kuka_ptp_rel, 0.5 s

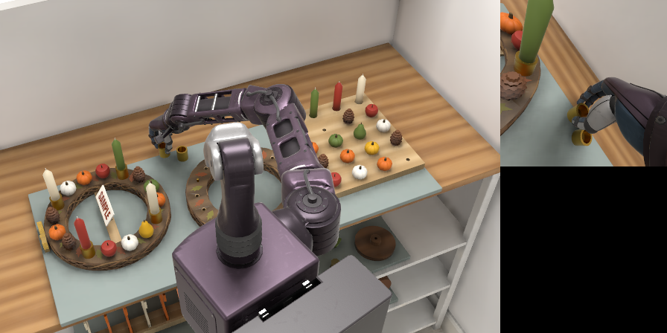R joints 88 33 -115 65 -106 34 -139, 661 -191 931, 0 0 -100, 99 11 0, 21, tips 13 23 104, 20 55 105, 5 57 105, -8 34 52, -17 33 47. Torso joints 722. Base. Camera -422 320 2074, 56 -41 -72, -60 -80 -1

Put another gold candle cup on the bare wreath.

PTP_REL {A1 5.94, A2 17.49, A3 -1.39, A4 33.43, A5 -19.66, A6 9.52, A7 20.31}
GRIP(6.1)
SET_thumb({thumb_x -0.8, thumb_y -1.2, thumb_z 0.8})
SET_ring({ring_x 0.2, ring_y -0.1, ring_z -2.9})
SET_little({little_x -0.6, little_y 0.2, little_z -2.2})
